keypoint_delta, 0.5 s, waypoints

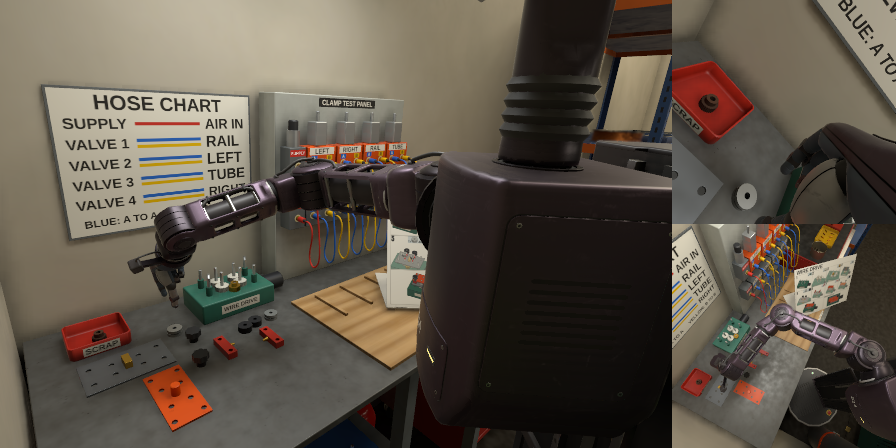R -327 392 696, 7 99 8, -68 -1 73, 28, tips 12 12 104, 12 68 105, 5 37 62, -9 34 56, -18 33 49. Base. Camera 497, 1 30 95, 100 -4 0

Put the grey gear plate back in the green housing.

R456551430482501488489502482t500500500i500500500m500500500r500500500l501500499 B500500500
